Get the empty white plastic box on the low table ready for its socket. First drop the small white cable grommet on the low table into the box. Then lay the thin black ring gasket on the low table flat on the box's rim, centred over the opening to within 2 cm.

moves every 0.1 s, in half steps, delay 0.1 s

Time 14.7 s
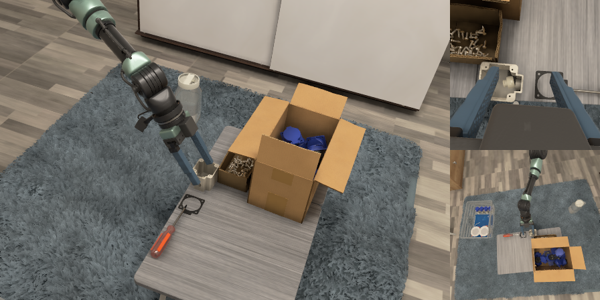C542 R507702450551584480463500407065e426623515

R486526442500498500500
R492544470
R496542490
R500530498
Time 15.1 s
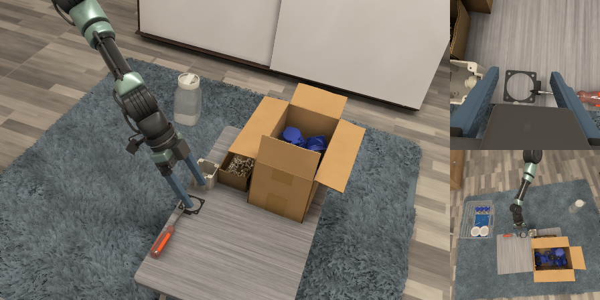C542 R504709439551584481464501407065e430620504

R502516502
hold
hold
hold
R498516500
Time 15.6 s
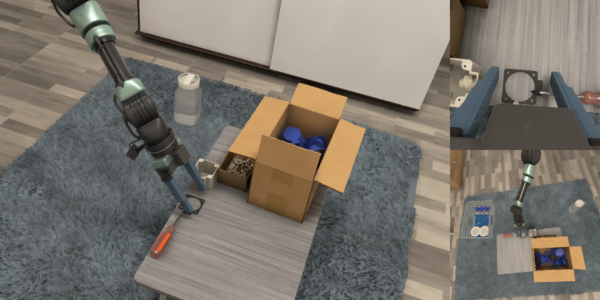C542 R505711440551584481464500407065e431619501

R498530502
R498528500
R500518500
hold
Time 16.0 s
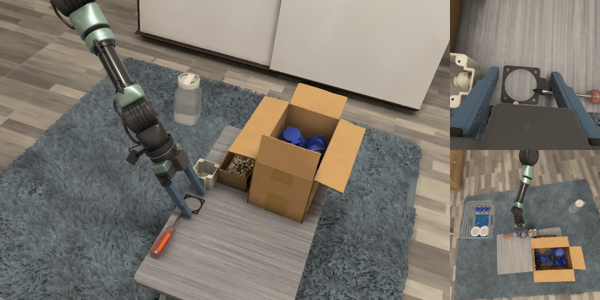C542 R504716440551584481464500407065e431618497

R500502500
hold
R500500500
hold
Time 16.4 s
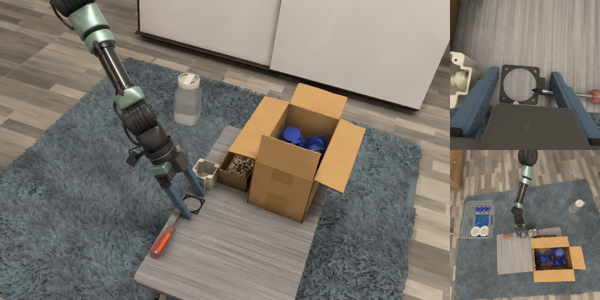C542 R504717440551584481464500407065e432618497

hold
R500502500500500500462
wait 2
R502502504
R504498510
